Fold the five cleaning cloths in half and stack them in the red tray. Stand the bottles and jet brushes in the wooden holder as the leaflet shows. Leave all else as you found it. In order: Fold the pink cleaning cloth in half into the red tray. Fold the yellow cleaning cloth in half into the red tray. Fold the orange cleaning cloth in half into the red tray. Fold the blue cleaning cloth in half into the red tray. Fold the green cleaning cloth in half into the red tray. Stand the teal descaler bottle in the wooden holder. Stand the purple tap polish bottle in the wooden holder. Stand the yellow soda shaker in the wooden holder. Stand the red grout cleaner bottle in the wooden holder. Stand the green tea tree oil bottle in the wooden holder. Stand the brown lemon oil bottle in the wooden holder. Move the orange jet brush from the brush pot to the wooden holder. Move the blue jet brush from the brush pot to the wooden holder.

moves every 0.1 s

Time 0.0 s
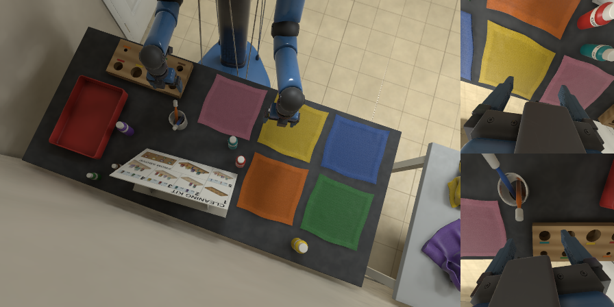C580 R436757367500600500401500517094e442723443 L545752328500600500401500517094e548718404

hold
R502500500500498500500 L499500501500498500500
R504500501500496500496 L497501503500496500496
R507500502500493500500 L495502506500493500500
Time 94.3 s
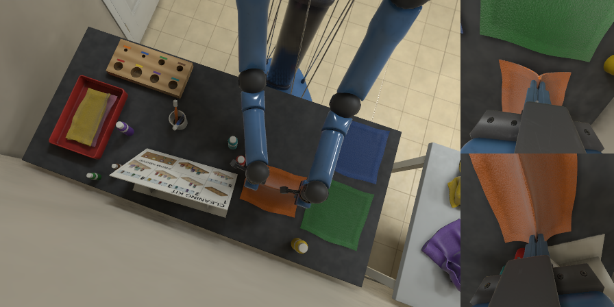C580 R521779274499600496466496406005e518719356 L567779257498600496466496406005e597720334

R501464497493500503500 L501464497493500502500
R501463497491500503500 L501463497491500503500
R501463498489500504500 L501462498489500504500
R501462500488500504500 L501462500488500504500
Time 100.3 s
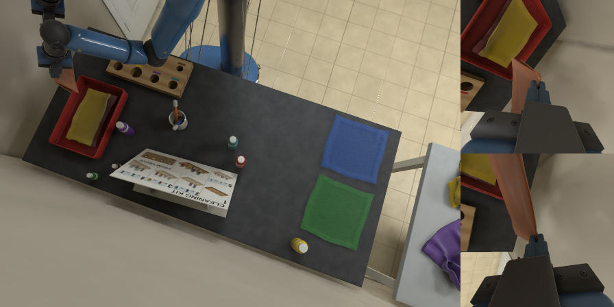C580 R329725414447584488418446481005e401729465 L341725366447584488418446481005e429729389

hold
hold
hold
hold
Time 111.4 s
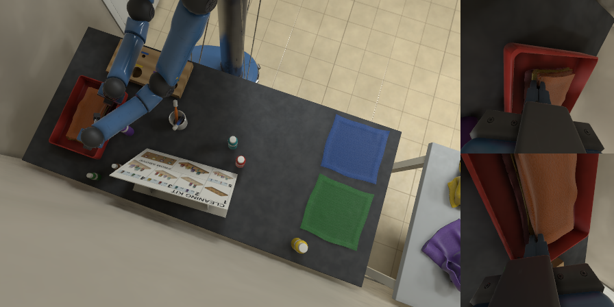C580 R363785367453586517419449530005e414728433 L346785320453586517419450530005e433741363

hold
R500499500500500499510 L500499500500500499510
R500499500500500499520 L500499500500500499520
R501498500 L501498499
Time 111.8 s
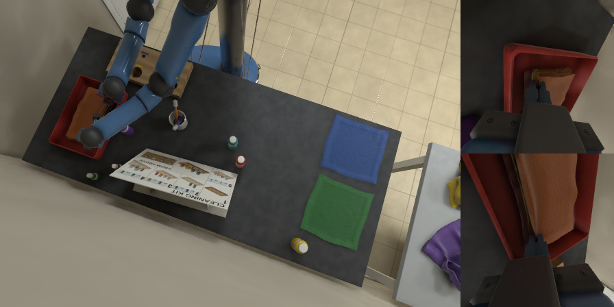C580 R363785367453587517419450529006e413728433 L346785320453587518419450530013e433741363

R502498499500500500529 L502498499500500500527
R503496499 L503496499
R503495499500500500510 L504495500500500500504
R504494499 L505494499
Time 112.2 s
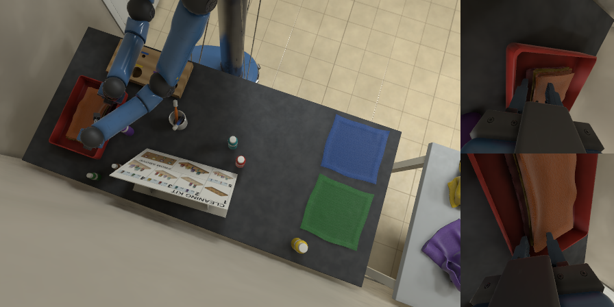C580 R364783366453587517418450529037e414728433 L348783319453587517419450530038e434741363

R505493499500500500504 L505493498500500500504
R505490499 L505490498
R504487499500500500503 L504487499500500500503
R501485502500499500500 L502485502500499500500
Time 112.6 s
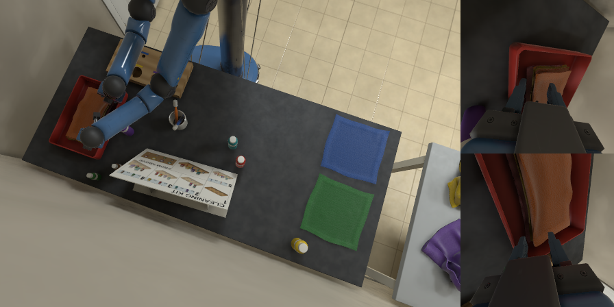C580 R366778366453587517418450529044e415728433 L350778319453587517418450529045e434742363

R497484506500497500504 L499484505499497500504
R491484514499496499500 L497483512499495499500
R485483522499494498503 L496482520500494498503
R481484529500492498500 L495483526500492498500
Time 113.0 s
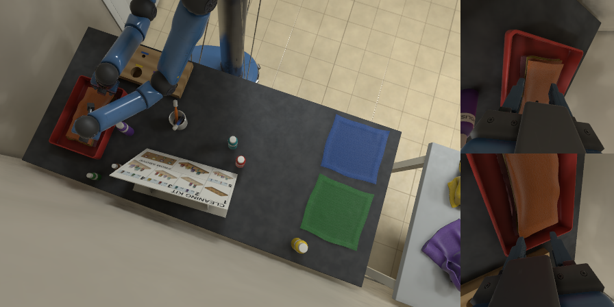C580 R363772372454588513416452524051e414735439 L349772324453587514416452524052e434743366

R478485533500491498500 L493485529499491497500
R476488535500490497500 L493488532499490497500
R475490535500490497504 L493490533500490497504
R475491535500490497500 L493491533500490497500
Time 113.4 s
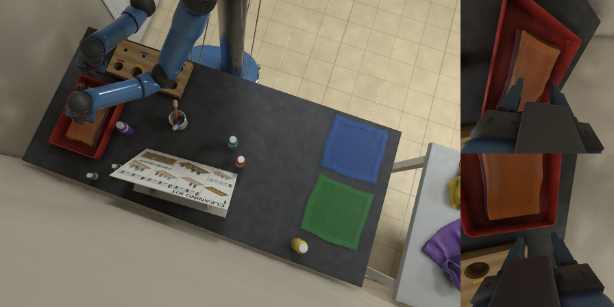C580 R351766389456590504411456510055e410743451 L346766339456590505411456510056e433746374

R476492535500490497500 L493492533500490497500
R475493535500490497500 L493493534500490497500
R475493534500490497503 L493493535500490497500
R477494532500491498500 L494494533500491497500
